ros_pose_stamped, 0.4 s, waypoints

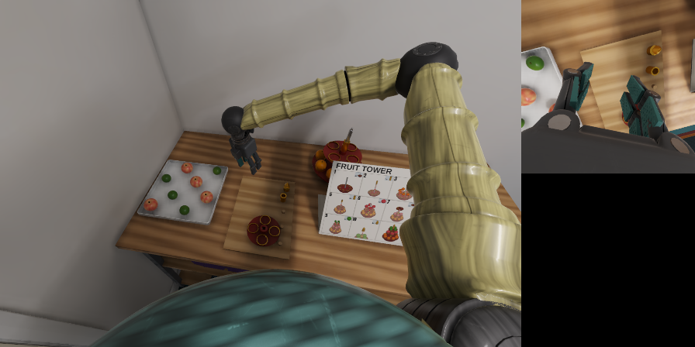R 712 -103 179, 9 -17 -98, -79 -61 3, 57. Base. Head -13 50. Camera 126 -17 818, 63 -14 -76, -22 -98 0
pose: {position: {x: 0.7123, y: -0.1028, z: 0.1787}, orientation: {x: 0.894, y: -0.438, z: 0.075, w: 0.056}}
gripper: {position: 0.0566}
base: {forward: 0.0000, left: 0.0000, turn_left: 0.000}
head: {pan: -0.220, tilt: 0.867}

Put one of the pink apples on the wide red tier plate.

pose: {position: {x: 0.7039, y: 0.0304, z: 0.1177}, orientation: {x: 0.852, y: -0.511, z: 0.096, w: 0.066}}
gripper: {position: 0.0606}
